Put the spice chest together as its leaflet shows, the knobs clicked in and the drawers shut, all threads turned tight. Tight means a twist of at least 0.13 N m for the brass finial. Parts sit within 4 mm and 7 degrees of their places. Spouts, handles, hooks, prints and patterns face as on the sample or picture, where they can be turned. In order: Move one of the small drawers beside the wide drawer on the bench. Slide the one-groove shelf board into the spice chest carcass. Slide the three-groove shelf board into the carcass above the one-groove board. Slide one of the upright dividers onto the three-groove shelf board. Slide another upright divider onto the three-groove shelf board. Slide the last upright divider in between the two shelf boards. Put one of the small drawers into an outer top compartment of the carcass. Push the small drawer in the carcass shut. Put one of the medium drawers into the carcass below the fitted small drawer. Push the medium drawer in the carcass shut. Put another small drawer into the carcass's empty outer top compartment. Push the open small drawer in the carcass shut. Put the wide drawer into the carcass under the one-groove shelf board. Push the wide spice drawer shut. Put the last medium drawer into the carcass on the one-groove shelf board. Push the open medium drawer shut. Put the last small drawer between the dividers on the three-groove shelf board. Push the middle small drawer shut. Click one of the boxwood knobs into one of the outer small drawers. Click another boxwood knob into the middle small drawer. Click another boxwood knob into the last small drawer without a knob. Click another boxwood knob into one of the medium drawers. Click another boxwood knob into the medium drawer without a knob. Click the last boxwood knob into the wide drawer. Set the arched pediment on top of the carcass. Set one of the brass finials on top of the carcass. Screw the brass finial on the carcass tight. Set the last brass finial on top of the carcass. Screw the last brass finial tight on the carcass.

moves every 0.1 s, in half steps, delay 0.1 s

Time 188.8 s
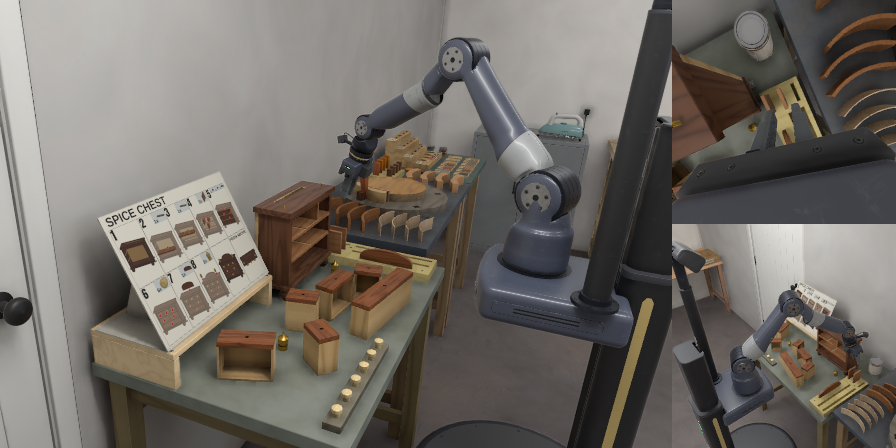C521 R515623640476594524552492585024e578517579

R480562509473482471500
R484558507479486479500
R492544504490492488500
R498528500
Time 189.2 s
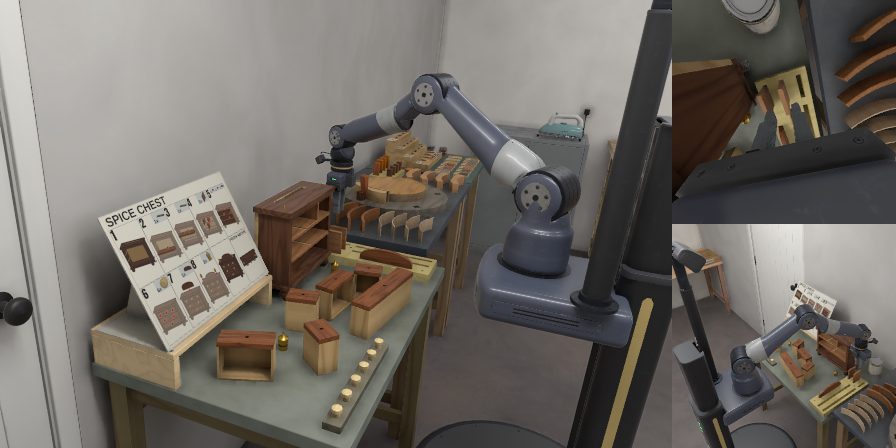C521 R510637643498600502539499592024e566538589

R502514500
R502506500
R500504500
hold
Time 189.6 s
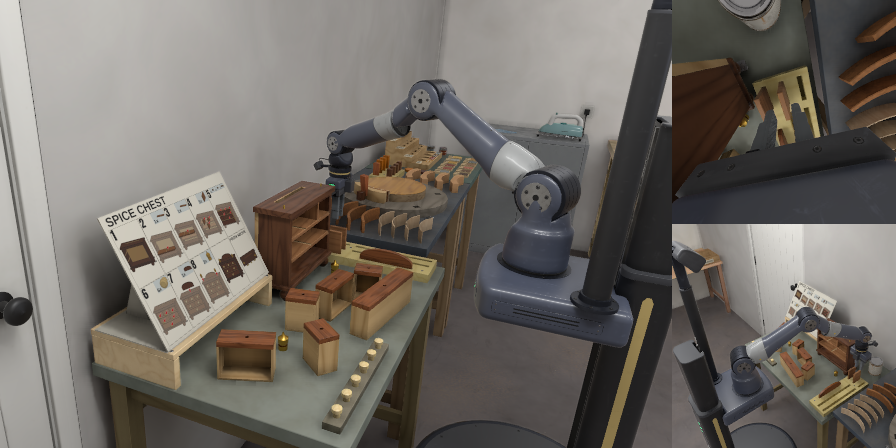C521 R510641643500600501538500593024e564542591

hold
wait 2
R502520498
R502542498500500500497
R502550498
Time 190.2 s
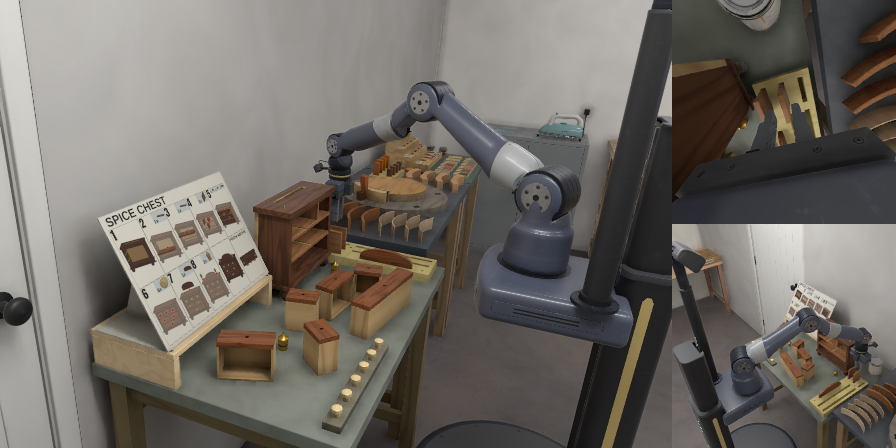C521 R510645643500600501538500592023e564543591

R502546500
R502538500
R502528500
R502512498
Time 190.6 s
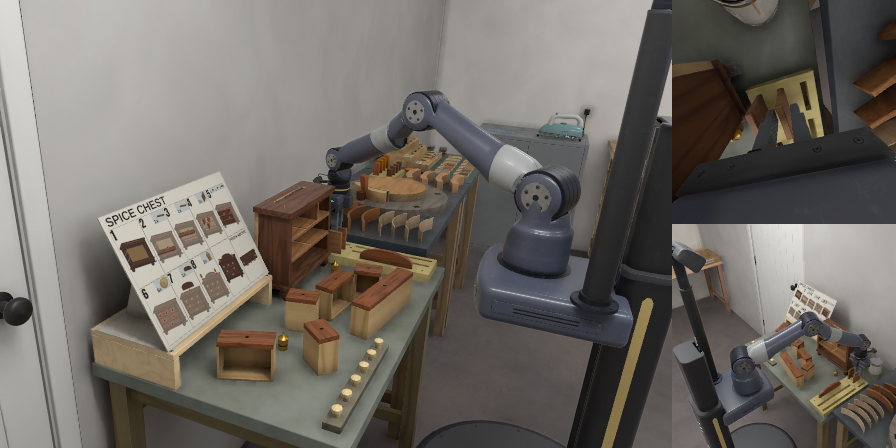C521 R510654643500600501538500593021e562549593

R502502498
hold
R500498500500500500479
hold
hold
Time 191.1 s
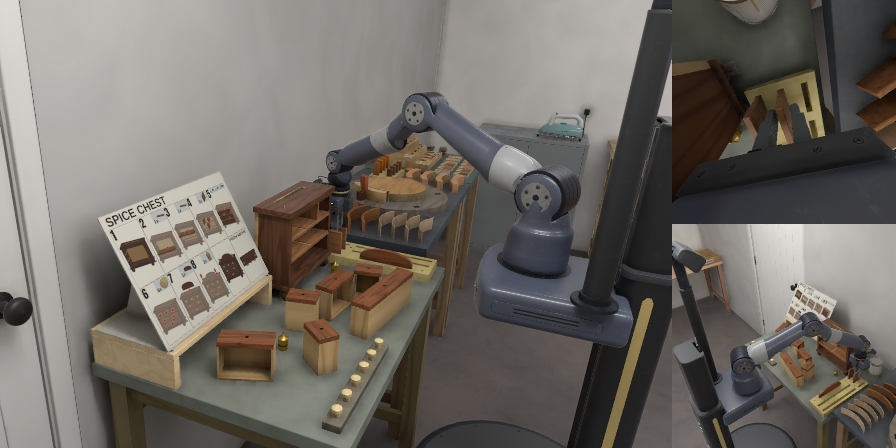C521 R510656643500600501538500593021e561551593

hold
hold
hold
R502474498
R504446498
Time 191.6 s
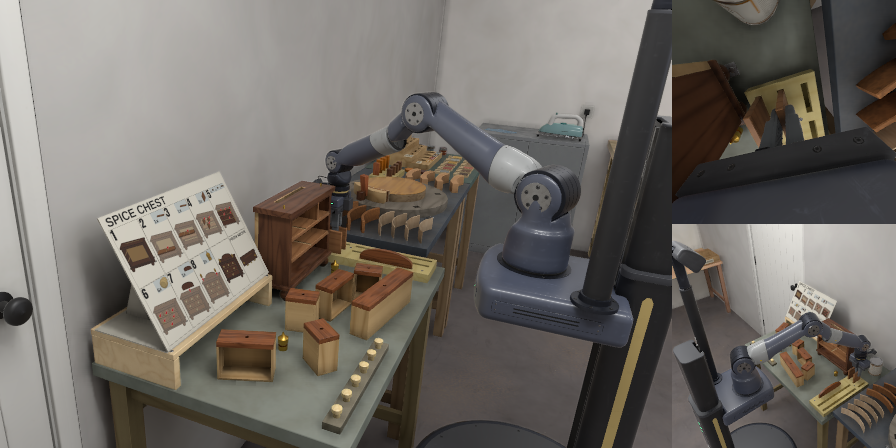C521 R510656643500600501538500593008e561551593

R512426496504504506500
R524418493508510512500
R542404489517518521500
R555396482523524531500
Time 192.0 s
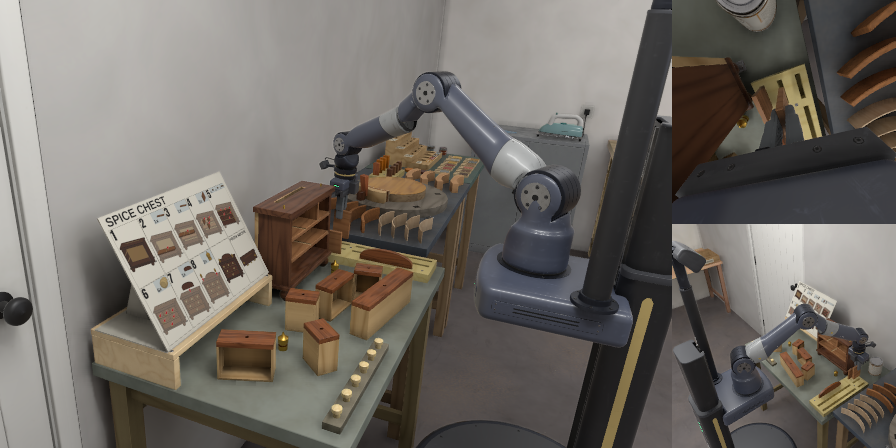C521 R513639642493600506543498590008e566537589

R559390476529526539500
R559390472534526543500
R553390466540520545500
R547388458546512546500
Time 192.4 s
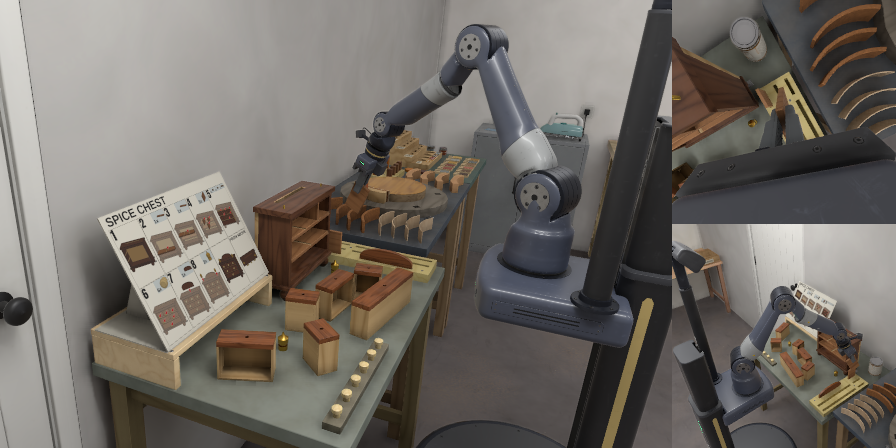C521 R526615637467589532561494579008e586509574

R532398447546502544500
R516414435545494540500
R491438422543488536500
R467466411537480531500
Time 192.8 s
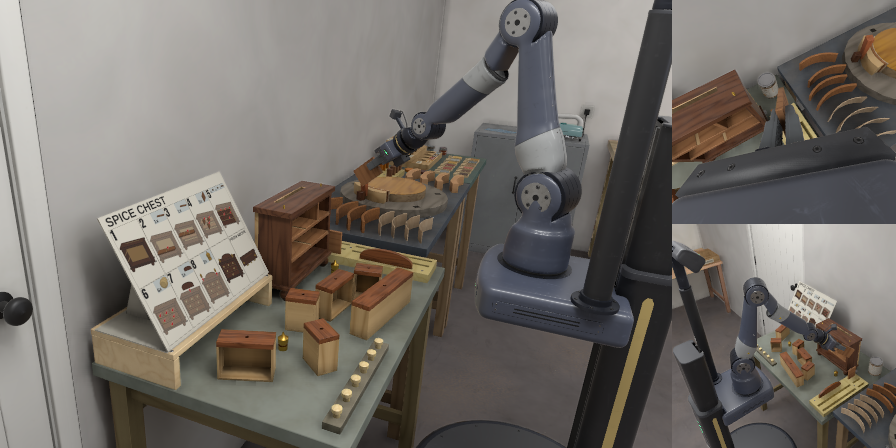C521 R531594624442558558564488576008e604496554

R453494404531476525500
R448518402525474523500
R453536408517476523500
R459552411511480526500
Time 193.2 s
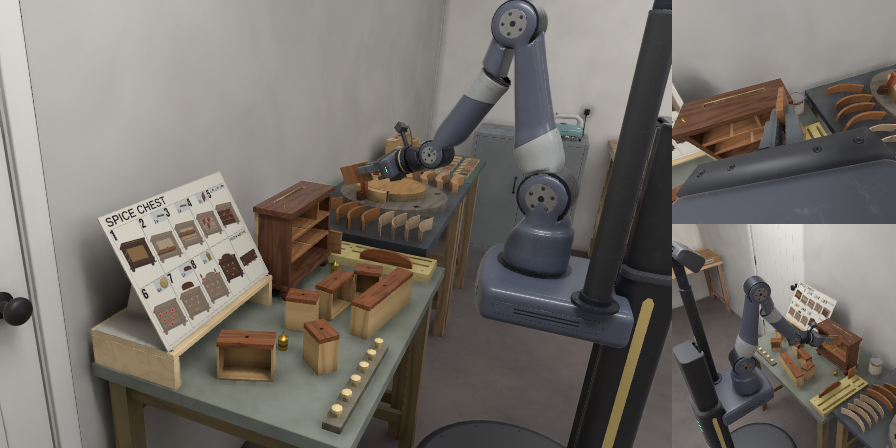C521 R522594603424533556553482583008e598497551

R465564415505482526500
R469570419501484526500
R473574423499484528500
R476574433497484530500
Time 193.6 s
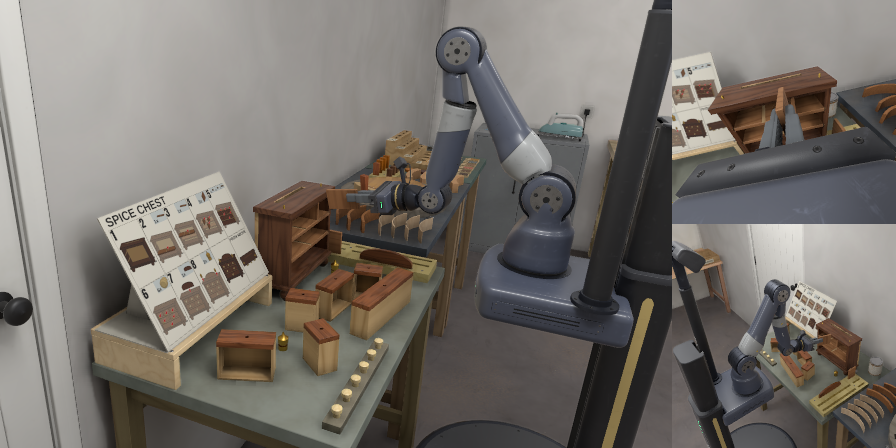C521 R515608585413516546545489589008e571511557

R474564449497486528500
R473546469497490522500
R474526487499494514500
R478508503
